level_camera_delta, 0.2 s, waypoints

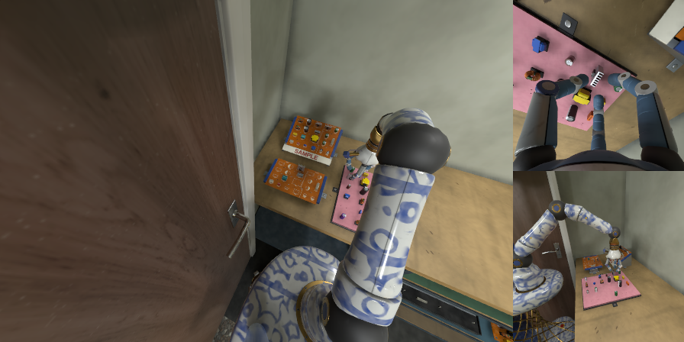R 427 625 453, -1 100 -1, 43 1 90, 34, tips 0 -25 146, 22 12 147, -21 13 146. Base. Camera 678, 0 81 59, 100 0 0

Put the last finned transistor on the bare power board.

R500505500500500500501t500499500i500500500m500500501 B500500500
